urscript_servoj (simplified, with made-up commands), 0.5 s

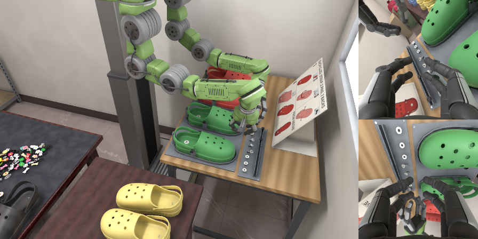R joints 13 -10 81 36 78 -147 -126, 504 -221 154, -4 31 -95, -100 3 5, 18, tips 18 -17 146, 18 17 146, -18 18 147, -18 -18 147. L joints -11 -4 52 44 83 -94 -11, 533 -100 111, 5 -83 -55, -68 37 -63, 23, tips 18 20 147, 18 -20 147, -18 -20 147, -18 20 146. Torso joints 708. Base. Camera 549 -1043 898, -28 70 -66, 94 34 -3
right: servoj([0.2311, -0.1769, 1.4068, 0.6324, 1.3573, -2.5620, -2.1929])
right: rq_move(218)
right: set_thumb([0.018, -0.017, 0.146])
right: set_index([0.018, 0.017, 0.146])
right: set_middle([-0.018, 0.018, 0.147])
right: set_ring([-0.018, -0.018, 0.147])
left: servoj([-0.1992, -0.0634, 0.9090, 0.7619, 1.4531, -1.6389, -0.1856])
left: rq_move(208)
left: set_thumb([0.018, 0.020, 0.147])
left: set_index([0.018, -0.020, 0.147])
left: set_middle([-0.018, -0.020, 0.147])
left: set_ring([-0.018, 0.020, 0.146])
set_torso([0.708])
set_base([0.000, 0.000, 0.0000])

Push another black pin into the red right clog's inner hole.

right: servoj([0.2311, -0.1760, 1.4063, 0.6315, 1.3574, -2.5621, -2.1929])
right: set_index([0.018, 0.016, 0.146])
right: set_middle([-0.018, 0.019, 0.147])
left: servoj([-0.2166, -0.0425, 0.8329, 0.6595, 1.5155, -1.2748, 0.1035])
